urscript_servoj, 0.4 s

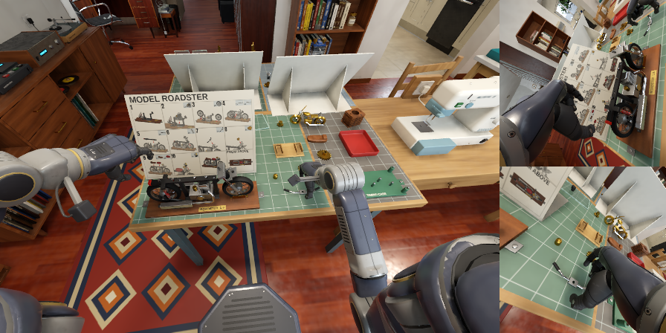R joints 73 14 -73 114 10 -81 7, 437 -229 42, 0 0 -100, 100 -2 0, 44, tips 15 5 122, 15 85 119, 6 44 74, -10 40 66, -21 39 59. L joints 90 75 -81 124 80 -52 -20, 424 250 222, 39 4 -92, -66 71 -25, 38, tips 15 -11 124, 15 -83 125, 6 -44 74, -10 -40 66, -22 -39 59. Torso joints 609. Base. Head -5 52. Camera 86 -7 616, 62 -6 -78, -9 -100 0
servoj([1.2659, 0.2440, -1.2739, 1.9914, 0.1816, -1.4199, 0.1268]) # right
rq_move(138) # right
set_thumb([0.015, 0.005, 0.122]) # right
set_index([0.015, 0.085, 0.119]) # right
set_middle([0.006, 0.044, 0.074]) # right
set_ring([-0.010, 0.040, 0.066]) # right
set_little([-0.021, 0.039, 0.059]) # right
servoj([1.5784, 1.3072, -1.4082, 2.1658, 1.4009, -0.9149, -0.3404]) # left
rq_move(155) # left
set_thumb([0.015, -0.011, 0.124]) # left
set_index([0.015, -0.083, 0.125]) # left
set_middle([0.006, -0.044, 0.074]) # left
set_ring([-0.010, -0.040, 0.066]) # left
set_little([-0.022, -0.039, 0.059]) # left
set_torso([0.609])
set_base([0.000, 0.000, 0.0000])
set_head([-0.0929, 0.9138])

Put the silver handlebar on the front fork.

servoj([1.2803, 0.2272, -1.2834, 1.9820, 0.1710, -1.4033, 0.1122]) # right
rq_move(205) # right
set_thumb([0.017, 0.025, 0.107]) # right
set_index([0.017, 0.068, 0.108]) # right
rq_move(154) # left
set_thumb([0.015, -0.010, 0.124]) # left
set_little([-0.021, -0.039, 0.059]) # left
set_base([0.000, 0.000, -0.0002])
